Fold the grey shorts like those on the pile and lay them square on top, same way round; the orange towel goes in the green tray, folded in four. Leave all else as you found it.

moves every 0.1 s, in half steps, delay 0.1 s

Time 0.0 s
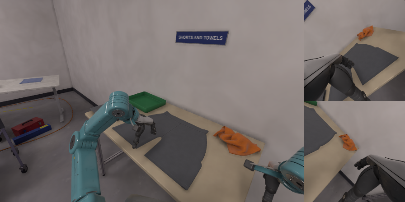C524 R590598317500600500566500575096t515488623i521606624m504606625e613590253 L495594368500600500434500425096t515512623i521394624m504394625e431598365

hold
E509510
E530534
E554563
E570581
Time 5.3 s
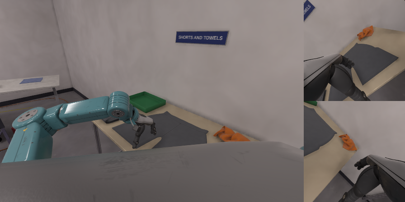C524 R590598317500600500566500575096t515488623i521606624m504606625e607564235 L495594368500600500434500425096t515512623i521394624m504394625e408564347

B512515510
B516521514
B520527517
B523532521
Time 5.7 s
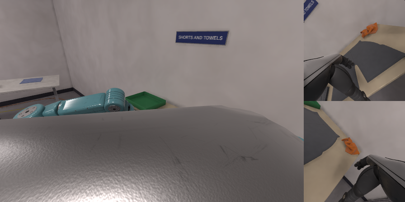C524 R585598330500600500563500577096t515488623i521606624m504606625e605564246 L489594378500600500437500423096t515512623i521394624m504394625e403564352

B527536524
B530540527
B533545530
B536548532
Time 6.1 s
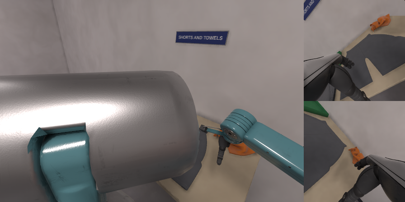C524 R571598359500600500557500582096t515488623i521606624m504606625e599564274 L472594399500600500443500418096t515512623i521394624m504394625e389564366

B538551533
B539553535
B540555536
B540556537
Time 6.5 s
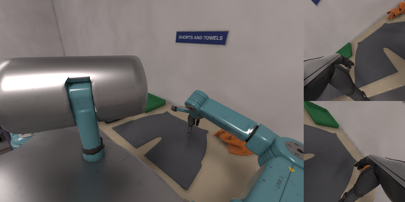C524 R550598396500600500548500588096t515488623i521606624m504606625e587564314 L447594426500600500452500412096t515512623i521394624m504394625e369564383

B540556537
R498500499 B540555537
B540554536
B538552534
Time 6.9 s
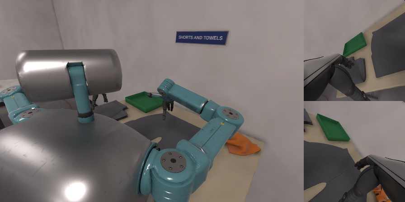C524 R522598433500600500538500593096t515488623i521606624m504606625e568564356 L417594451500600500462500407096t515512623i521394624m504394625e344564399

B536549532
B534546531
B532543529
B529539526
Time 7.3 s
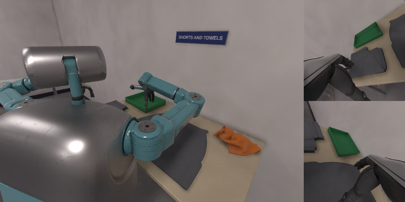C524 R495598463500600500528500596096t515488623i521606624m504606625e548564392 L388594469500600500472500404096t515512623i521394624m504394625e321564411

B525534522
B522528519
B518523516
B513518512
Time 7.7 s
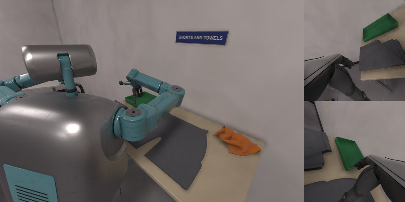C524 R475598481500600500522500598096t515488623i521606624m504606625e532564415 L368594480500600500478500402096t515512623i521394624m504394625e304564418

B509512508
B505505504
hold
hold
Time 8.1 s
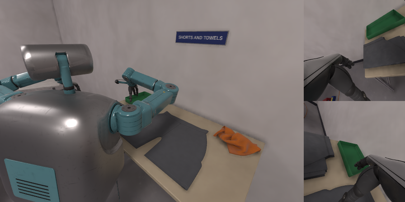C524 R469598487500600500520500598096t515488623i521606624m504606625e525564424 L362594484500600500481500402096t515512623i521394624m504394625e297564421

hold
hold
hold
hold
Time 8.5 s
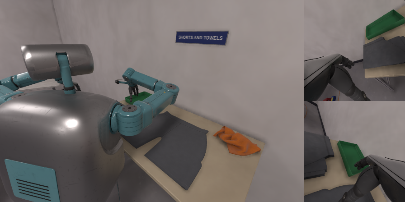C524 R469598486500600500520500598096t515488623i521606624m504606625e526564424 L362594483500600500480500402096t515512623i521394624m504394625e297564421

hold
E497499
E481495
E452488
E418481
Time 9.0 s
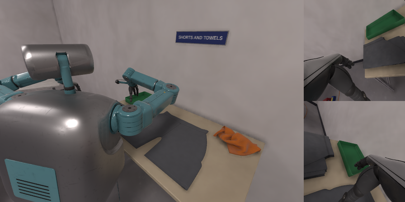C524 R469598486500600500520500598096t515488623i521606624m504606625e526564424 L362594483500600500480500402096t515512623i521394624m504394625e297564421

E390474
E372470
E368469
E378471
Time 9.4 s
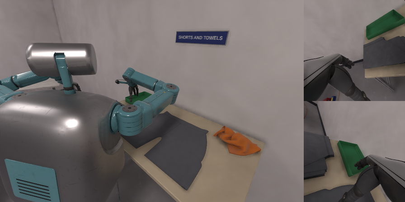C524 R469598486500600500520500598096t515488623i521606624m504606625e526564424 L362594483500600500480500402096t515512623i521394624m504394625e297564421

E402477
E436485
hold
hold
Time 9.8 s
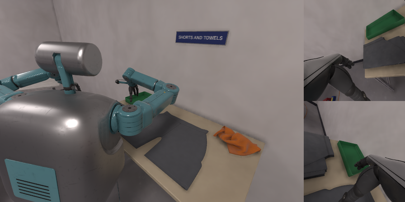C524 R469598486500600500520500598096t515488623i521606624m504606625e526564424 L362594483500600500480500402096t515512623i521394624m504394625e297564421

hold
hold
hold
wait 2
B506499500
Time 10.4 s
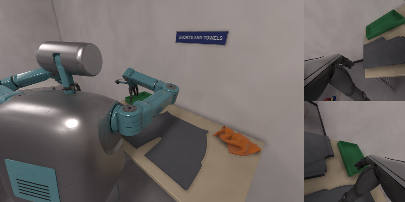C524 R469598486500600500520500598096t515488623i521606624m504606625e526564424 L362594483500600500480500402096t515512623i521394624m504394625e297564421

B520498499
B532497498
B536497498
B529498498
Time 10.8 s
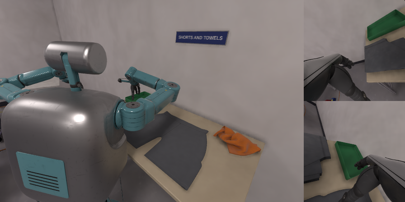C524 R473598496500600500520500598096t515488623i521606624m504606625e528564431 L366594493500600500480500402096t515512623i521394624m504394625e300564428

B513499499
hold
hold
hold
